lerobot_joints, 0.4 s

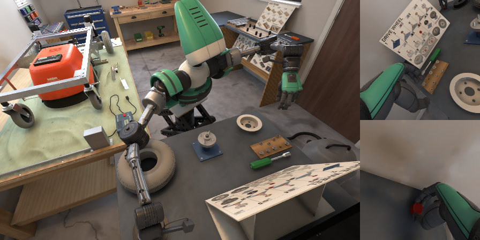R joints 84 66 -55 53 57 -64 28, 614 -657 22, 0 -1 -100, 75 -66 1, 22, tips 15 28 124, 24 65 125, 5 65 125, -10 40 61, -21 39 55. L joints 127 55 -89 106 105 -67 5, 526 113 185, 1 -1 -100, -65 76 -1, 44, tips 16 -17 124, 23 -76 125, 6 -76 125, -10 -40 66, -22 -39 59. Torso joints 148. Base. Camera 712 -607 690, -58 44 -69, 65 75 -7
{"right_j1.pos": 84.1, "right_j2.pos": 65.9, "right_j3.pos": -54.6, "right_j4.pos": 53.1, "right_j5.pos": 56.7, "right_j6.pos": -64.2, "right_j7.pos": 27.5, "right_grip.pos": 23, "right_thumb_x.pos": 15.2, "right_thumb_y.pos": 28.3, "right_thumb_z.pos": 123.7, "right_index_x.pos": 23.9, "right_index_y.pos": 65.0, "right_index_z.pos": 125.4, "right_middle_x.pos": 5.5, "right_middle_y.pos": 64.9, "right_middle_z.pos": 124.7, "right_ring_x.pos": -9.6, "right_ring_y.pos": 40.1, "right_ring_z.pos": 60.7, "right_little_x.pos": -20.7, "right_little_y.pos": 39.3, "right_little_z.pos": 54.6, "left_j1.pos": 127.1, "left_j2.pos": 54.8, "left_j3.pos": -89.0, "left_j4.pos": 106.4, "left_j5.pos": 105.2, "left_j6.pos": -67.0, "left_j7.pos": 4.6, "left_grip.pos": 46, "left_thumb_x.pos": 15.7, "left_thumb_y.pos": -16.9, "left_thumb_z.pos": 124.5, "left_index_x.pos": 23.4, "left_index_y.pos": -76.1, "left_index_z.pos": 125.1, "left_middle_x.pos": 6.2, "left_middle_y.pos": -76.0, "left_middle_z.pos": 124.7, "left_ring_x.pos": -9.7, "left_ring_y.pos": -39.8, "left_ring_z.pos": 66.0, "left_little_x.pos": -21.5, "left_little_y.pos": -38.7, "left_little_z.pos": 59.4, "t1.pos": 147.7, "forward.pos": 0.0, "left.pos": 0.0, "turn_left.pos": 0.0}

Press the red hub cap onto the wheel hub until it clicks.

{"right_j1.pos": 84.7, "right_j2.pos": 66.0, "right_j3.pos": -54.4, "right_j4.pos": 53.4, "right_j5.pos": 56.6, "right_j6.pos": -65.1, "right_j7.pos": 27.3, "right_grip.pos": 7, "right_thumb_x.pos": 17.9, "right_thumb_y.pos": 53.6, "right_thumb_z.pos": 114.2, "right_index_x.pos": 21.7, "right_index_y.pos": 50.9, "right_index_z.pos": 121.1, "right_middle_x.pos": 5.5, "right_middle_y.pos": 50.9, "right_middle_z.pos": 119.7, "right_ring_x.pos": -9.5, "right_ring_y.pos": 41.0, "right_ring_z.pos": 56.8, "right_little_x.pos": -21.0, "right_little_y.pos": 40.2, "right_little_z.pos": 51.9, "left_j1.pos": 127.1, "left_j2.pos": 54.8, "left_j3.pos": -89.0, "left_j4.pos": 106.4, "left_j5.pos": 105.2, "left_j6.pos": -67.0, "left_j7.pos": 4.6, "left_grip.pos": 46, "left_thumb_x.pos": 15.4, "left_thumb_y.pos": -16.4, "left_thumb_z.pos": 124.9, "left_index_x.pos": 23.7, "left_index_y.pos": -75.9, "left_index_z.pos": 125.4, "left_middle_x.pos": 6.2, "left_middle_y.pos": -76.3, "left_middle_z.pos": 124.6, "left_ring_x.pos": -9.7, "left_ring_y.pos": -40.0, "left_ring_z.pos": 65.6, "left_little_x.pos": -21.3, "left_little_y.pos": -38.7, "left_little_z.pos": 59.4, "t1.pos": 147.7, "forward.pos": -0.2, "left.pos": -0.1, "turn_left.pos": 0.0}
